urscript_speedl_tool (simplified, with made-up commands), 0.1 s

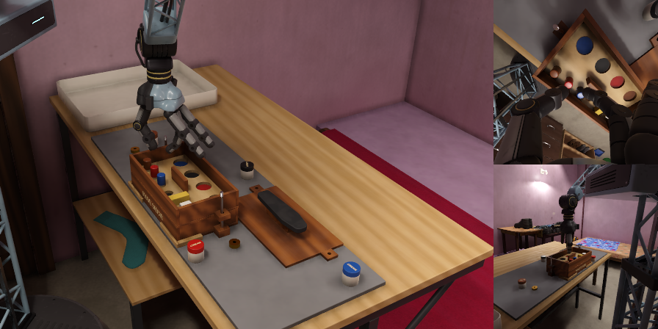R -211 720 1322, -2 100 -4, 95 1 -30, 24, tips 0 -25 176, 30 123 158, 0 22 178, -30 122 160. Camera 891, 1 51 86, 100 -2 0

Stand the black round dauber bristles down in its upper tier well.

speedl(in_tool([0.223, -0.075, -0.025, -0.01, 0.01, -0.40]), a=5)
rq_move(214)
set_thumb([0.000, 0.000, 0.000])
set_index([0.000, 0.000, 0.000])
set_middle([0.000, 0.000, 0.000])
set_ring([0.000, -0.011, 0.002])
